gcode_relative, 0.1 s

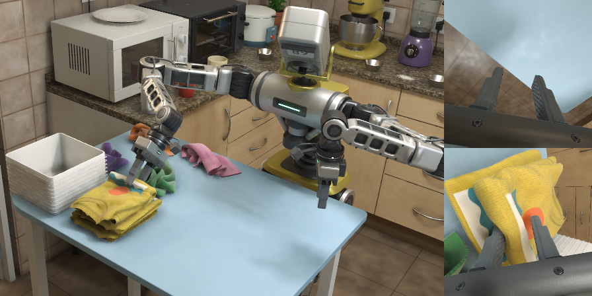R 551 -215 83, 70 2 -71, 71 3 70, 35. L 347 257 142, -1 0 -100, -85 -53 1, 40. Base. Camera 1507 774 906, -72 -52 -46, -61 79 6

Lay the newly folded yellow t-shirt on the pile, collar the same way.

T1 G91 G1 X-6.1 Y-0.3 Z1.6
